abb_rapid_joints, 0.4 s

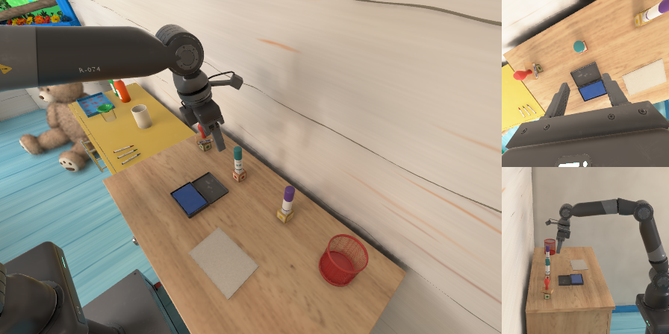R joints 8 17 -1 82 0 71 0, 643 -90 199, 17 -3 -98, -16 -99 0, 64. Camera 413 -493 569, 46 52 -73, 74 -67 -1
MoveAbsJ [8.0,16.8,-0.6,82.0,-0.1,71.1,0.3], vmax, fine, tool0;
g_MoveTo 63.9;

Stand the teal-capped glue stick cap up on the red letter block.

Stop;
